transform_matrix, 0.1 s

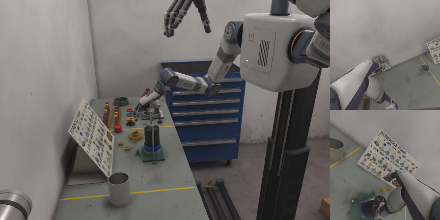R 490 -304 1029, 0 0 -100, 95 -30 0, 96, tips 15 -10 124, 24 103 125, 6 104 126, -10 40 66, -22 39 59. L 530 190 1497, 0 0 -100, -100 0 0, 96, tips 15 12 123, 21 -106 124, 4 -106 125, -13 -107 122, -28 -104 102. Base. Camera 871 873 1589, -34 -86 -39, -93 37 -1
right matrix: 0.299 0.954 -0.003 0.490 0.954 -0.299 -0.002 -0.304 -0.003 -0.002 -1.000 1.029; gripper: 0.096; thumb: 0.015 -0.010 0.124; index: 0.024 0.103 0.125; middle: 0.006 0.104 0.126; ring: -0.010 0.040 0.066; little: -0.022 0.039 0.059
left matrix: 0.002 -1.000 0.000 0.530 -1.000 -0.002 0.000 0.190 0.000 0.000 -1.000 1.497; gripper: 0.096; thumb: 0.015 0.012 0.123; index: 0.021 -0.106 0.124; middle: 0.004 -0.106 0.125; ring: -0.013 -0.107 0.122; little: -0.028 -0.104 0.102
base: 0.000 0.000 0.000

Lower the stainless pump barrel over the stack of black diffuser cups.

right matrix: 0.240 0.971 0.003 0.528 0.971 -0.240 -0.002 -0.259 -0.001 0.003 -1.000 1.020; ring: -0.010 0.041 0.066
left matrix: 0.002 -1.000 0.000 0.530 -1.000 -0.002 -0.002 0.191 0.002 0.000 -1.000 1.496
